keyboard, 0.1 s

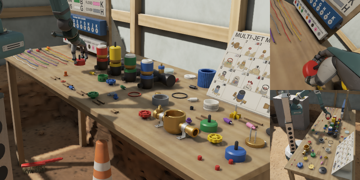R -288 443 1800, 0 100 0, 50 0 87, 51, tips 15 13 124, 24 79 125, 7 80 125. Base. Camera 504, 0 32 95, 100 -1 0

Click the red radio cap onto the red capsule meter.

> d4 r25 w2 x15
